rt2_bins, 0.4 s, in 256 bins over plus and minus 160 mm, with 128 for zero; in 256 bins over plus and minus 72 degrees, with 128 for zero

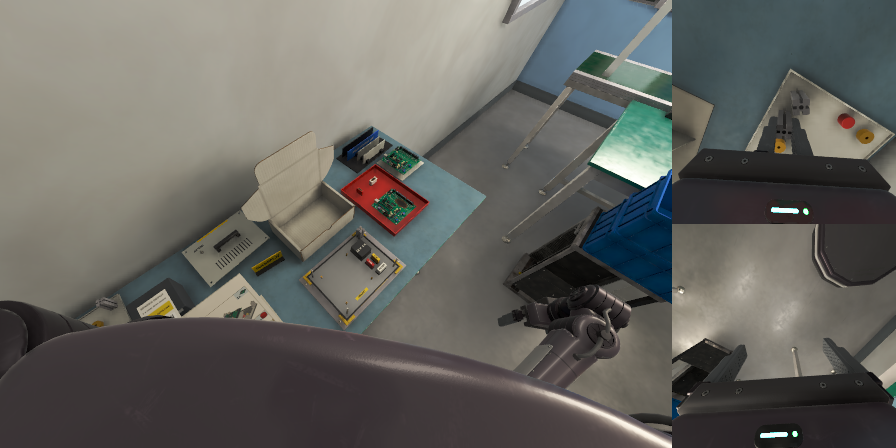R 317 -467 49, 0 0 -100, 0 100 0, 110. L -23 635 46, 0 0 -100, 20 98 0, 19. Base. Head 10 58. Camera 119 14 740, 52 9 -85, 17 -99 0

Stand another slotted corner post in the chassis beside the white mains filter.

0 128 128 128 128 128 128 0 144 121 168 128 128 128 255 128 128 128 128 128
